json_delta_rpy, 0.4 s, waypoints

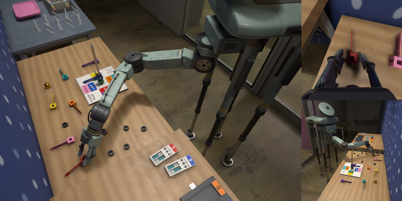R 850 333 41, 44 37 -82, 64 -77 0, 48. Base. Camera 589 793 944, -8 -65 -76, -99 11 0

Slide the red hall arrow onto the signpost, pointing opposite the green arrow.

{"arm": {"position": {"x": 0.2, "y": 0.3, "z": -11.3}, "rotation": {"roll": -0.2, "pitch": 0.3, "yaw": -0.6}, "grip": 0.19}, "base": {"forward": 0.1, "left": 0.0, "turn_left": 0.0}}
